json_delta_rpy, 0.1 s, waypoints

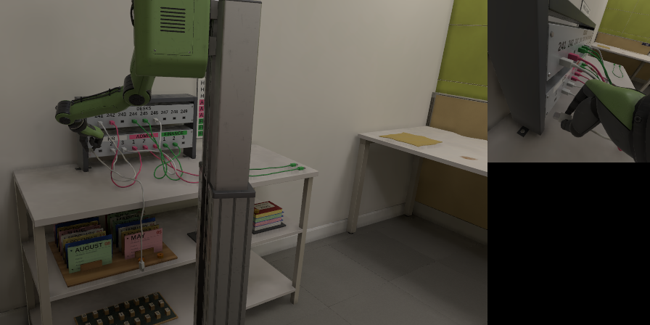R 306 -612 866, 13 -36 -93, -90 -44 4, 3, tips 16 34 123, 16 58 125, 7 45 63, -10 43 56. Base. Camera 126 1091 1352, -25 -92 -30, -97 24 7

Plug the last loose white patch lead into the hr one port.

{"arm": {"position": {"x": -37.5, "y": -26.8, "z": -20.0}, "rotation": {"roll": -1.1, "pitch": 1.7, "yaw": -4.9}, "grip": 0.00, "thumb": {"thumb_x": 3.5, "thumb_y": 31.3, "thumb_z": -14.9}, "index": {"index_x": 6.5, "index_y": -32.0, "index_z": -17.0}, "middle": {"middle_x": -0.1, "middle_y": 0.0, "middle_z": -0.2}, "ring": {"ring_x": 0.0, "ring_y": 0.0, "ring_z": 0.1}}, "base": {"forward": -0.2, "left": 0.0, "turn_left": 0.0}}
